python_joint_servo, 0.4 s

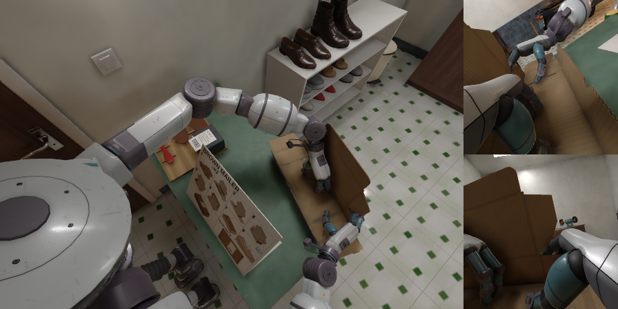R joints 32 46 -23 113 -17 -25 108, 740 -242 832, 63 57 -53, 77 -45 45, 64, tips 27 20 153, 30 106 154, 6 104 154. L joints 113 19 -104 70 128 -55 -64, 765 -82 823, -8 0 -100, 16 99 -1, 63, tips 20 -17 153, 30 -102 154, 6 -98 154. Torso joints 422. Base. Camera 308 -216 1735, 26 44 -86, 79 -61 -7
right.servo_j([0.551, 0.801, -0.402, 1.972, -0.295, -0.431, 1.883])
right.gripper.move(0.064)
right.move_thumb(0.027, 0.020, 0.153)
right.move_index(0.030, 0.106, 0.154)
right.move_middle(0.006, 0.104, 0.154)
left.servo_j([1.965, 0.336, -1.814, 1.221, 2.229, -0.963, -1.109])
left.gripper.move(0.063)
left.move_thumb(0.020, -0.017, 0.153)
left.move_index(0.030, -0.102, 0.154)
left.move_middle(0.006, -0.098, 0.154)
torso.move(0.422)
base.move(0.000, 0.000, 0.000)

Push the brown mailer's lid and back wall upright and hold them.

right.servo_j([0.563, 0.790, -0.424, 1.954, -0.311, -0.428, 1.863])
right.gripper.move(0.088)
right.move_thumb(0.007, -0.008, 0.149)
right.move_index(0.031, 0.097, 0.155)
right.move_middle(0.006, 0.104, 0.155)
left.servo_j([1.951, 0.313, -1.820, 1.186, 2.235, -0.988, -1.120])
left.gripper.move(0.077)
left.move_thumb(0.023, -0.016, 0.154)
left.move_middle(0.006, -0.124, 0.157)
torso.move(0.420)
